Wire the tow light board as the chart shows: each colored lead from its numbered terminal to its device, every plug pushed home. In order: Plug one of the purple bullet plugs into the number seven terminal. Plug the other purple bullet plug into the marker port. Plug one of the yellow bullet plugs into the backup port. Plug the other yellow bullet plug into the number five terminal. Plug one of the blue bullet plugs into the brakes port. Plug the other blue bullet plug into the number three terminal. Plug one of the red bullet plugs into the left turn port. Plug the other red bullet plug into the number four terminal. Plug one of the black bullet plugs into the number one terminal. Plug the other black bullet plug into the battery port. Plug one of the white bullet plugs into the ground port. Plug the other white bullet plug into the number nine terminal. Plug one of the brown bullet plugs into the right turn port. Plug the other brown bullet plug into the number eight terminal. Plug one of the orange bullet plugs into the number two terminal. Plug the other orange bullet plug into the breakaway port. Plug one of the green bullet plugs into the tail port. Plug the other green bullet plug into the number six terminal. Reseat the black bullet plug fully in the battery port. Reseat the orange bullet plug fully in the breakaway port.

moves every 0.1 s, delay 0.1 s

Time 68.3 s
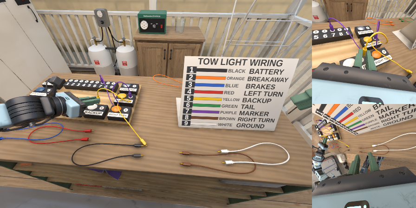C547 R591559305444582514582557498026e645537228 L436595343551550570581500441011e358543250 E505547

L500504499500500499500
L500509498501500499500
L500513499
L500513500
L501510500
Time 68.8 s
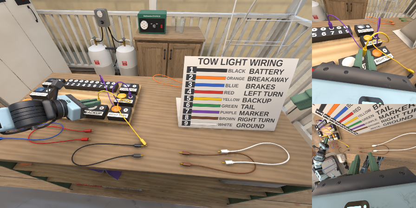C547 R591559305444582514582557498026e645537228 L436598342552549570581500441010e358545251 E505547

L501507500
L500505500
L500505500
L500504500
L500505500
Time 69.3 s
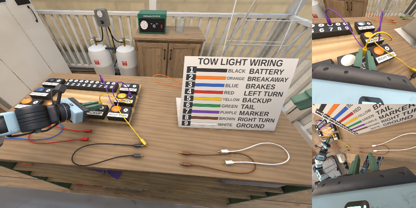C547 R591559305444582514582557498026e645537228 L437602342552549570580500441011e359547252 E505547

hold
hold
L500503500
L500501500
L500498500499500500500
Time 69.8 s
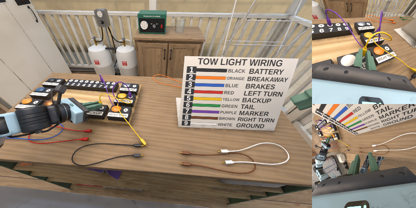C547 R591559305444582514582557498026e645537228 L437602342552548571580500441010e359547252 E505547

L500496499
hold
hold
hold
L500487501498498497500
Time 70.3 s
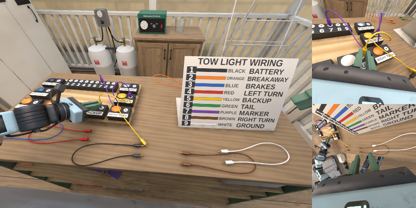C547 R591559305444582514582557498026e645537228 L437601342552549570580500441010e359546251 E505547

L500473500495496493500
L500466499489492485500
L500466499483488477500
L500472500479485472500
L500479500478484470500
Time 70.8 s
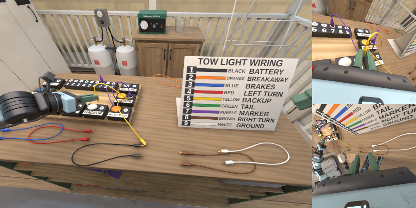C547 R591559305444582514582557498026e645537228 L437588342554548569584474452010e357543248 E505547

L500485500477485470500
L500488500477485471500
L500489501477485472500
L500491500476485472500
L500493500476485472500
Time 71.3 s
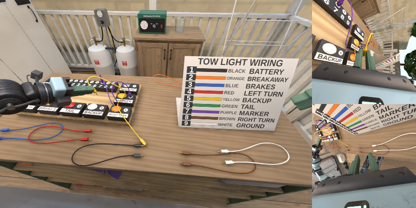C547 R591559305444582514582557498026e645537228 L437580342559546566562422498010e357542246 E505547

L500494500476486472500
L500495501475486473500
L500495501475486474500
L501496500474486474500
L500497500474487474500
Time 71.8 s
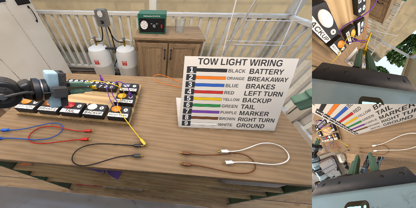C547 R591559305444582514582557498026e645537228 L437576342565543563511413548010e357542245 E505547

L500498500474487474500
L500498500473487474500
L500498500473487474500
L500498500473487475500
L500499500472487476500
